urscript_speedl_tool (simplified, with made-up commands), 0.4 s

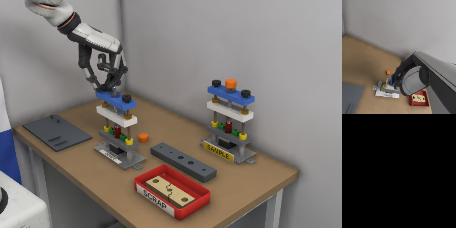R -201 434 1140, 0 100 0, 91 0 42, 13, tips 22 50 175, 34 85 178, 8 84 177, -14 61 79, -31 60 72. Base. Camera 651, 0 42 91, 100 1 0

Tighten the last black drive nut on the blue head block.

speedl(in_tool([0.005, 0.003, 0.000, 0.01, 0.00, 1.84]), a=5)
rq_move(254)
set_thumb([0.000, 0.000, 0.000])
set_index([-0.001, -0.003, -0.001])
set_middle([0.000, 0.000, 0.000])
set_ring([0.000, 0.000, 0.000])
set_little([0.000, 0.000, 0.000])
set_base([0.000, 0.000, 0.000])
